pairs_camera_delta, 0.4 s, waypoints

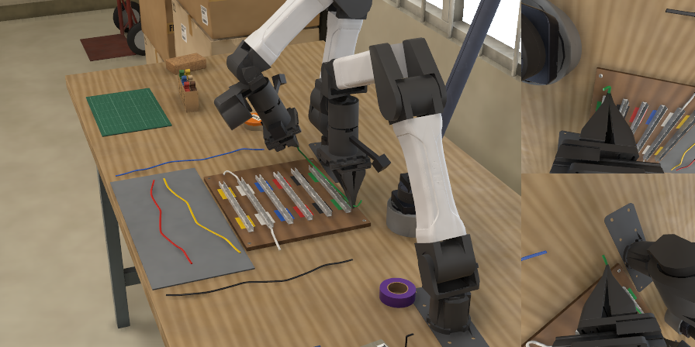R 78 -68 1910, 45 71 54, 89 -37 -26, 0. L 176 55 1666, 4 91 42, -95 16 -27, 0. Camera 862, -2 -89 -46

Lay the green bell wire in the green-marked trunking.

R: position x=+2 y=+1 z=+1 | L: position x=+0 y=+3 z=+1
